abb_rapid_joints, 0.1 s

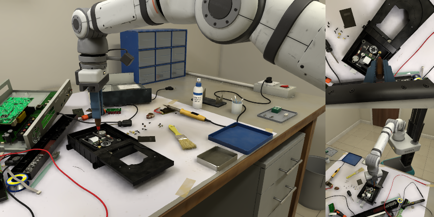R joints -50 60 41 0 79 139, 540 560 126, 1 0 -100, -100 -1 -1, 15. Torso joints 402. Camera -95 372 363, 94 2 -33, 3 -100 1
MoveAbsJ [-49.5,60.0,40.6,-0.4,78.8,139.3], vmax, fine, tool0;
g_MoveTo 14.9;
Set_torso [402.2];

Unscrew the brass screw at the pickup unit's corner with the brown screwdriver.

MoveAbsJ [-49.5,60.9,40.0,-0.4,78.9,109.3], vmax, fine, tool0;
g_MoveTo 5.8;
